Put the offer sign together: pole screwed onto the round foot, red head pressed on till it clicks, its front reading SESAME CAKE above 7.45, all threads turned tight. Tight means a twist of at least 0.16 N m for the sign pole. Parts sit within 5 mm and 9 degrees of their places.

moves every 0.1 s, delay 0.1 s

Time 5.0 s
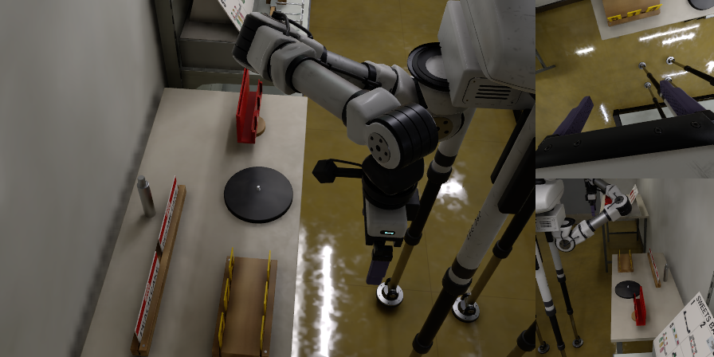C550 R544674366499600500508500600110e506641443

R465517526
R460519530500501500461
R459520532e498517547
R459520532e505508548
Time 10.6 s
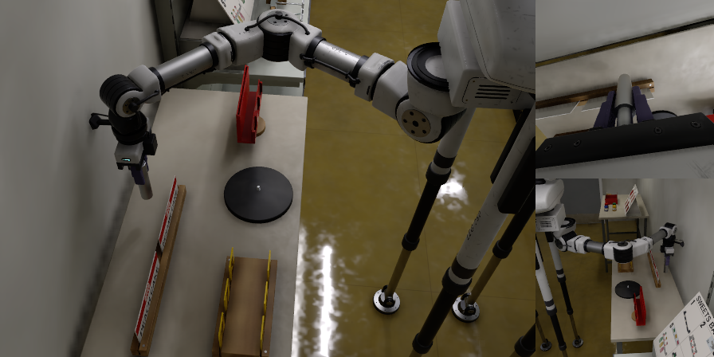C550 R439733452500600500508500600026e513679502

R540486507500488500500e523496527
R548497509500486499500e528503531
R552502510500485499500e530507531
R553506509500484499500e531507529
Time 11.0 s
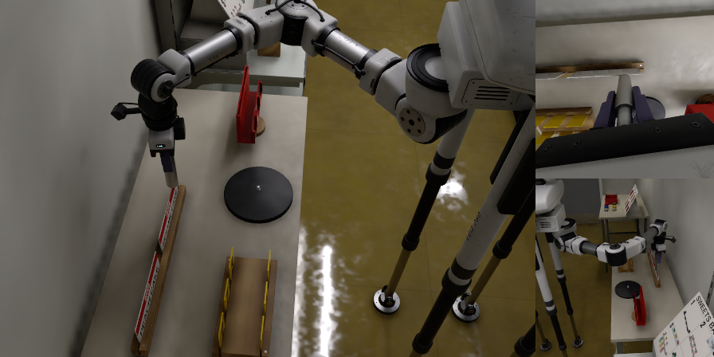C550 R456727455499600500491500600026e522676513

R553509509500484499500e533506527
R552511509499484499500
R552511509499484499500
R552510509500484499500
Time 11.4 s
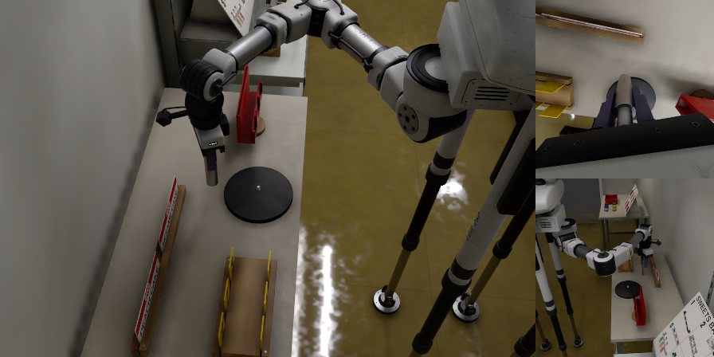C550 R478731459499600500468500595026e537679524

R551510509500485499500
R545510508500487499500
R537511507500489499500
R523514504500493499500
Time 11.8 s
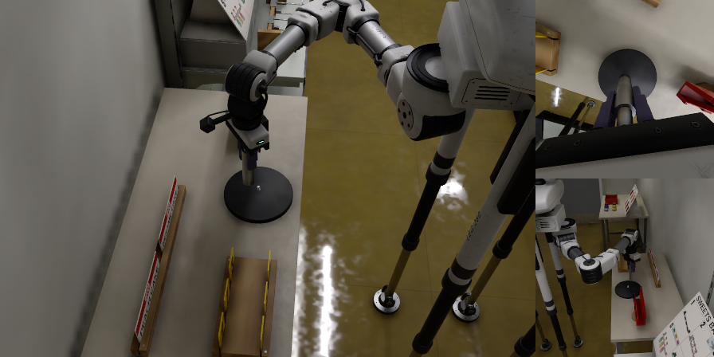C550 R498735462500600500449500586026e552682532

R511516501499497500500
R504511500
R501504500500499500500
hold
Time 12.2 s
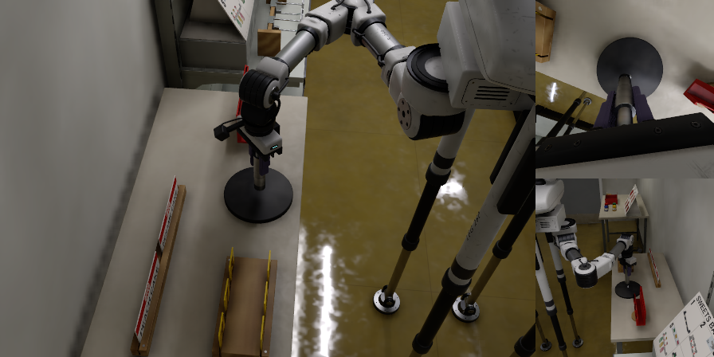C550 R503740463500600499445500584026e558685535

hold
R498503505
R497507509
R498509507
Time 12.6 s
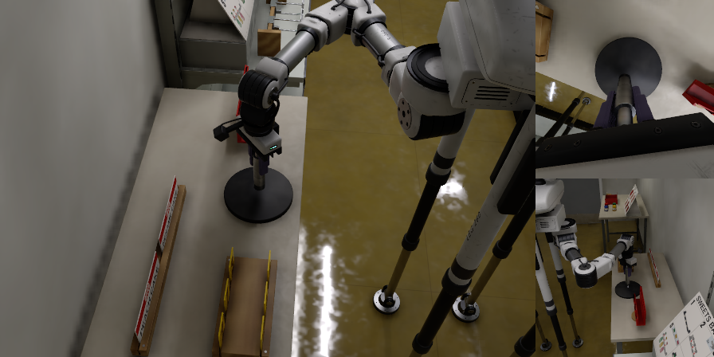C550 R502742464500600500445500583026e558685535

R499509503
R500508500
R500507500500504501500
R500505500500522500500e501507500
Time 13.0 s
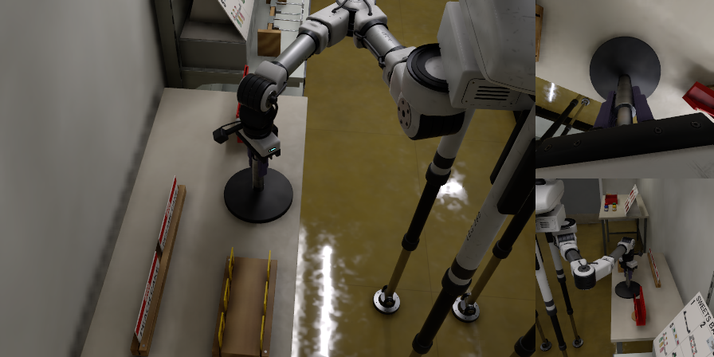C550 R502745465500600500445500584026e559687535

R500502500499542500500e503510500
R500501501499552499500
R500501501499554499500
R500501501499555499500e502509500
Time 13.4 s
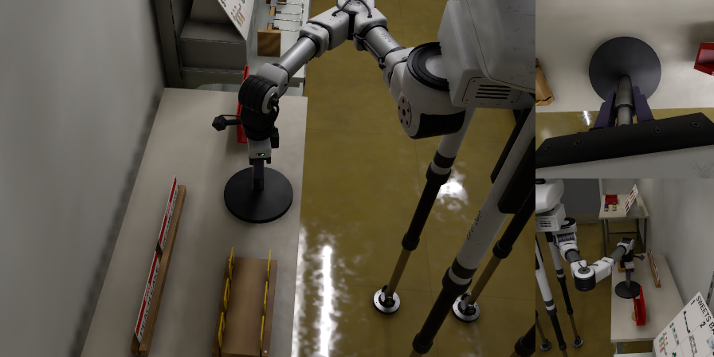C550 R502746465499600501501500600026e559689535

R500501501499555499500
R500501501499555499500
R500501501498555499500e504510500
R500501501498555499500
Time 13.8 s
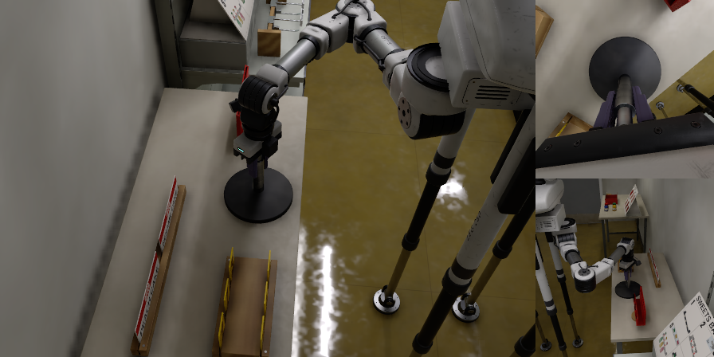C550 R502746466499600501573500568026e559691535

R500501501499555500500
R501501501499555500500e504510500
R501501501499554500500
R501501501499554500500
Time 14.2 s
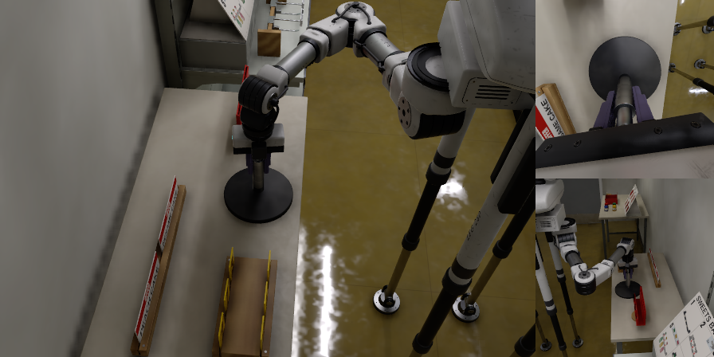C550 R502746466499600501600501496026e560694534

R501501501499555500500e503510499
R501501501499555500500
R501501501499555500500
R501501501499555500500e503493502
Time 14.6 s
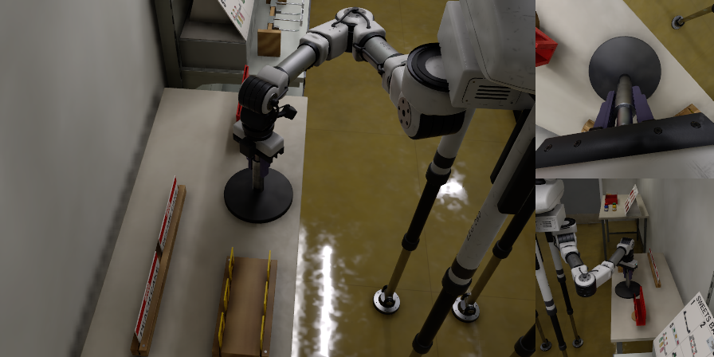C550 R502746466500600501567501426026e560698534

R501501500499555500500
R501501500499554500500
R501501500499554500500
R501500500499555500500
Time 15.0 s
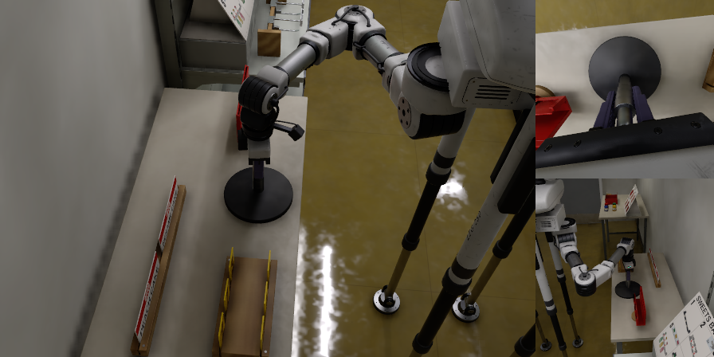C550 R502746465500600501494501400026e560697534

R501500500499555500500
R501500500499554500500e502496501
R501500500499554500500e502492502
R501500500499555500500
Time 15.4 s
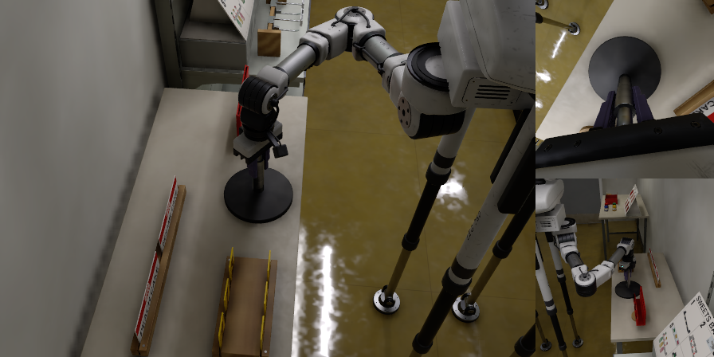C550 R502746465500600501424500435026e560697534

R500500500499555500500
R500500500499555500500
R500500500499551500500
R500500500499532500500
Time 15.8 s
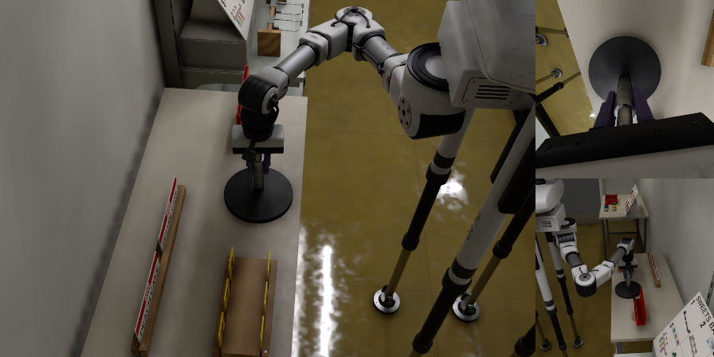C550 R502746465500600501400500509026e559697534

R500500500499512500500
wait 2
R500500500499500500510
R500500500499500500509
hold
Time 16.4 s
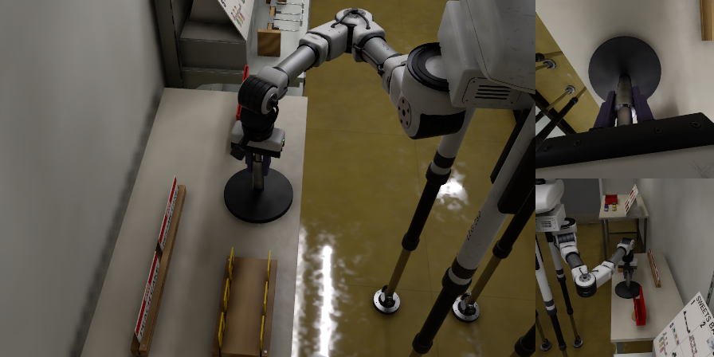C550 R502746465500600501404500528026e560698534

hold
hold
hold
R500500500500496500500
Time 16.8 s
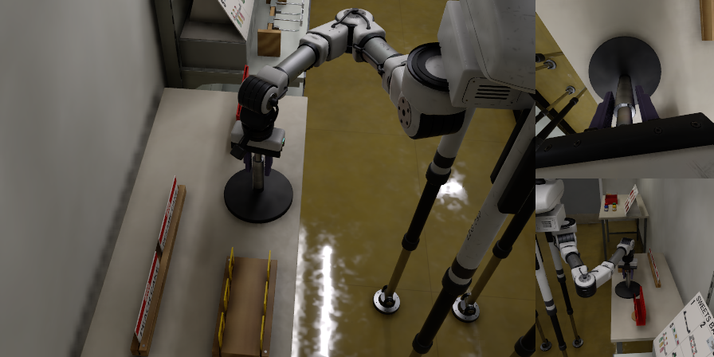C550 R502746465500600500404500528035e560698534

R500500500500477500500e501500501
R500500501500457500500
R500500501500447501500
R500500501500445501500
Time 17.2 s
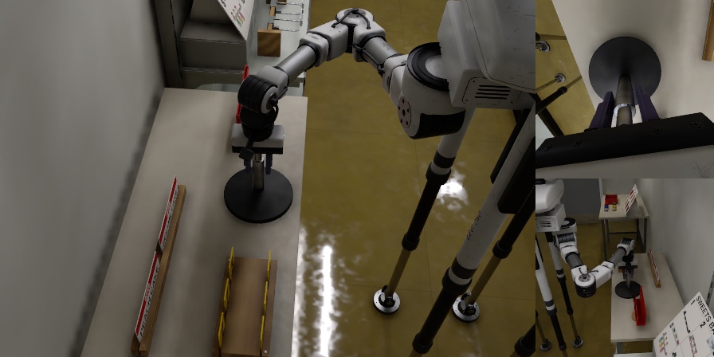C550 R502746465500600500400500496035e560698534

R500500501500445500500
R500500501500445500500e500494501
R499500501500444501500
R499500500500444501500
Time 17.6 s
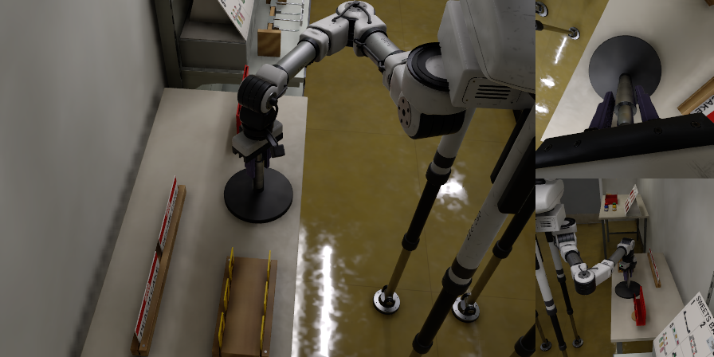C550 R502746466500600500434500425035e560694535

R500500500500445501500
R500500500500445500500e499495500
R500500500500444500500
R500500499500444501500
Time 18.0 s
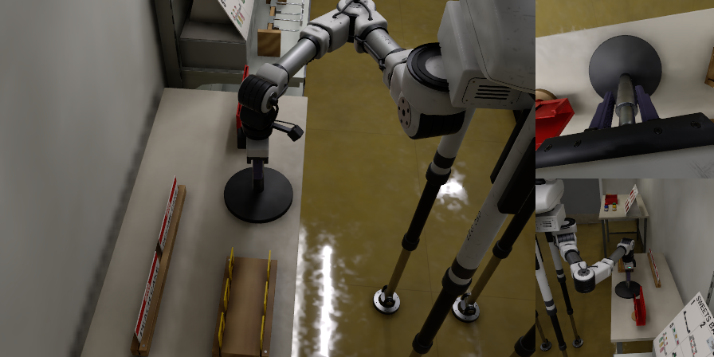C550 R502746466500600500509500400035e560691535

R500500499500445501500
R500500500500445500500e499496500
R500500500500445500500
R500500499500444501500
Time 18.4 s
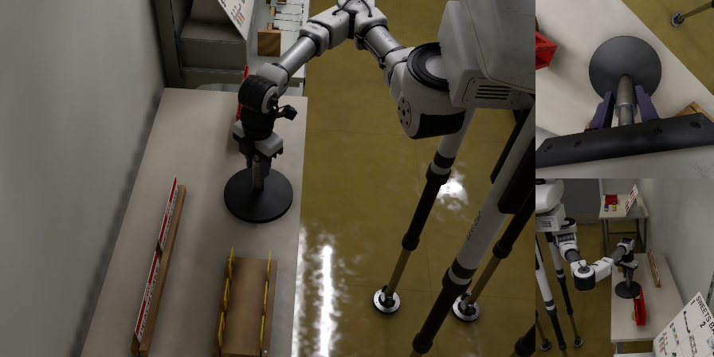C550 R502746466500600500578500438035e560688535

R500500499500444501500
R500500500500445500500e500498500
R500500500500445500500
R500500500500445500500
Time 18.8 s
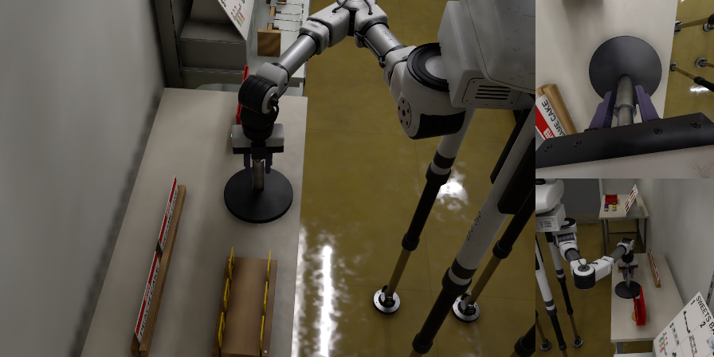C550 R502746466499600500599501514035e560687535

R501500500500444501500
R501500500500444501500e501499500
R501500500500445500500
R500500500500445500500
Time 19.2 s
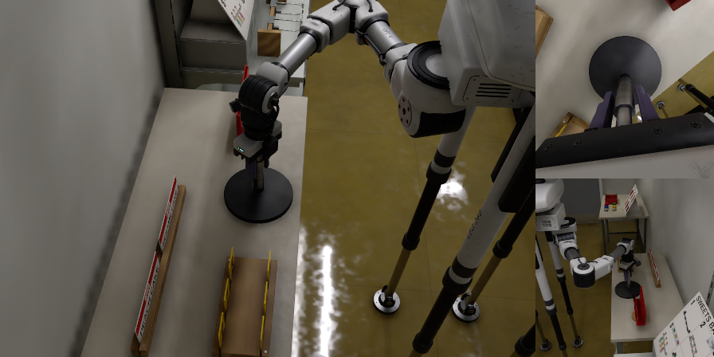C550 R502746466499600500558501582035e560685535

R500500500500445500500
R501500500500445501500
R501500500500444501500e500498500
R500500501500448500500
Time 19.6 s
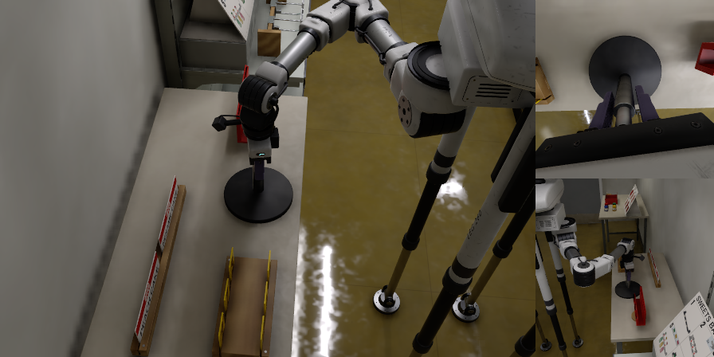C550 R502746465500600500481500598035e560682535

R500500501500467500500
hold
R500500500500498500500
hold
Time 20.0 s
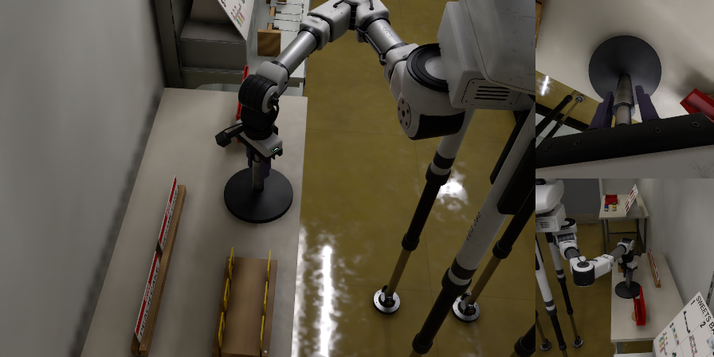C550 R502746466500600500436500577035e560682535

hold
R501500500500500500482
hold
R500500500
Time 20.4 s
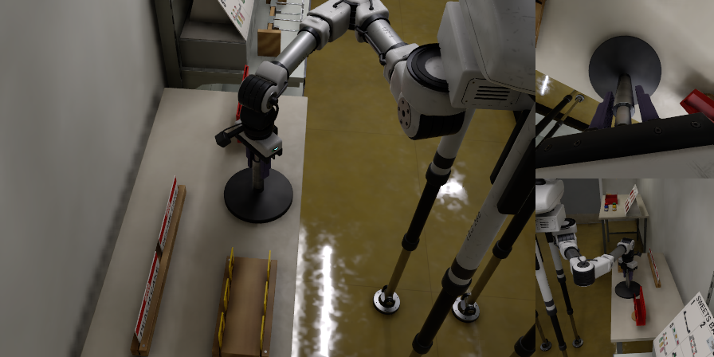C550 R502746466500600500436500577035e560682535

hold
hold
hold
R500500500500504500500
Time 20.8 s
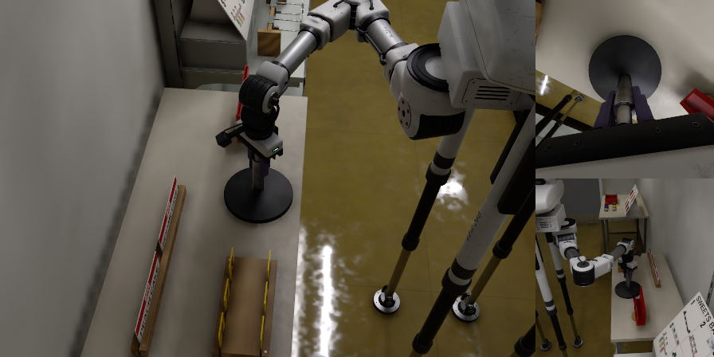C550 R502746466500600500436500577026e560682535

R499500500500523500500
R499500500500544499500e499504500
R499500500500554499500
R499500500499556499500
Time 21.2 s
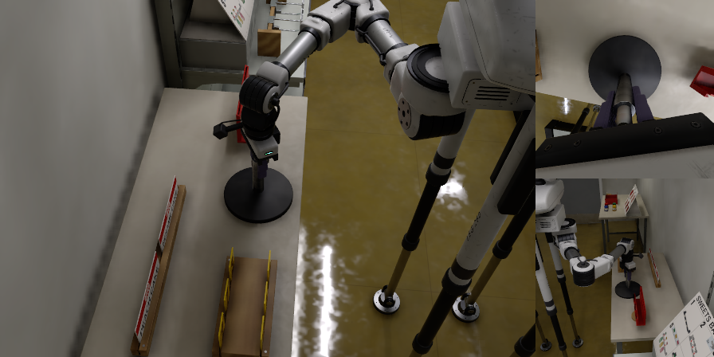C550 R502746466499600500473500596026e560683535

R498500500499556499500
R498500501499556499500
R498500501499556499500e501510500
R498500501499557499500
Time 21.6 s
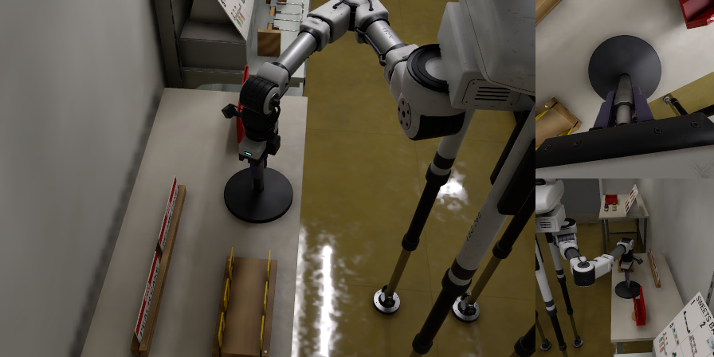C550 R502746465499600501551500586026e559683535

R498500502499557499500
R498501502499557499500
R498501503499556499500e503508501
R498500503499556500500
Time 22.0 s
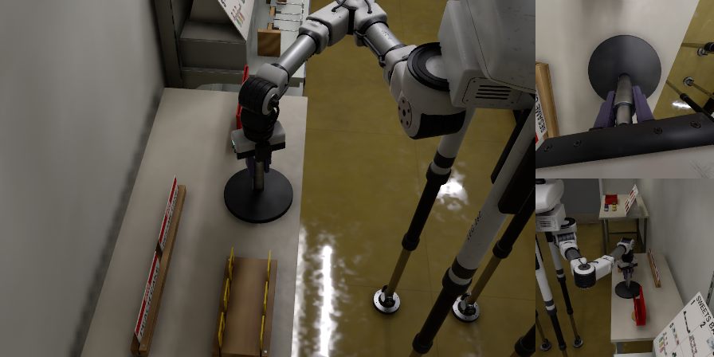C550 R502746465500600501598500521026e559685535

R499500503499557500500
R499500503499557500500e504507501
R500500504499557500500
R500500504499556499500e505509501
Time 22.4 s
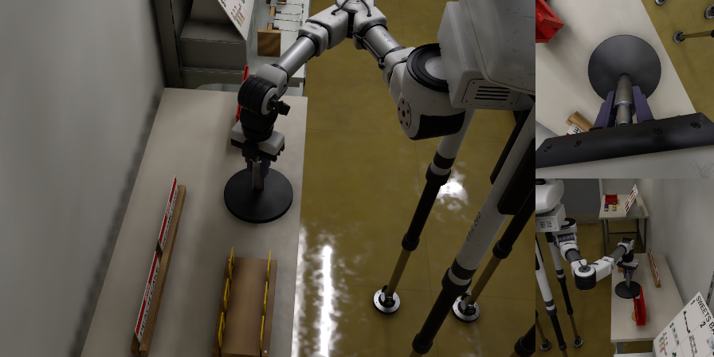C550 R502746465499600501582501443026e559688535

R501500503499556499500e504509500
R501500503499557499500
R501500503499557499500
R502500503499556499500e504509500
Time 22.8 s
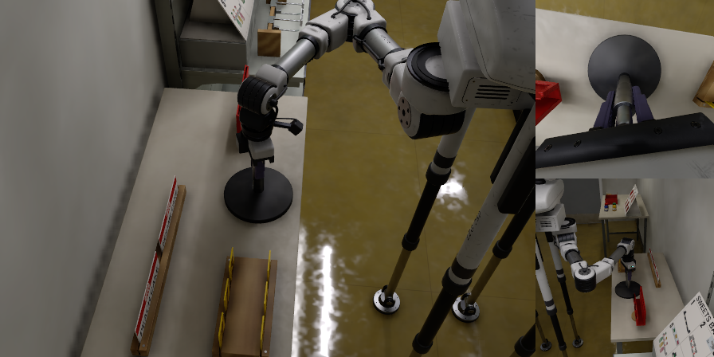C550 R501746465499600501515501401026e559690535

R502500502499556499500
R502500502499557499500
R502500501499557499500e504511500
R502500501499556499500
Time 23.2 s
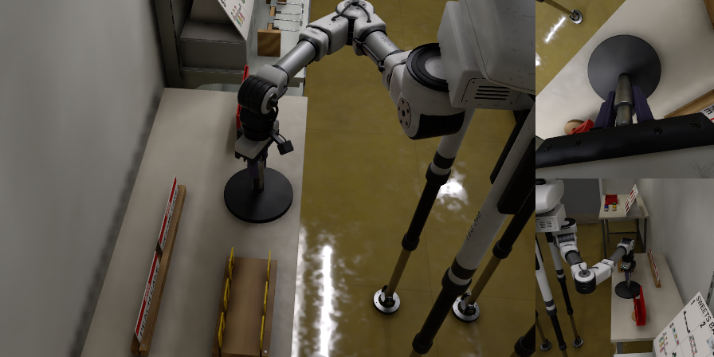C550 R502746466499600501438500422026e560693535

R502500501499556499500
R502500500499556499500
R501500500499556499500e502511499
R501500499499553499500
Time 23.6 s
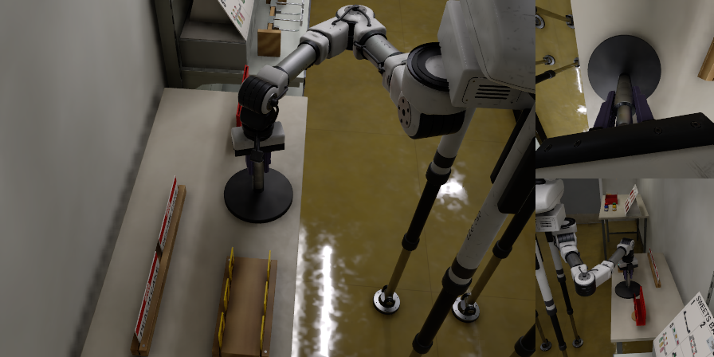C550 R502747466500600501400500491026e560696534

R500500499499534500500
hold
hold
hold
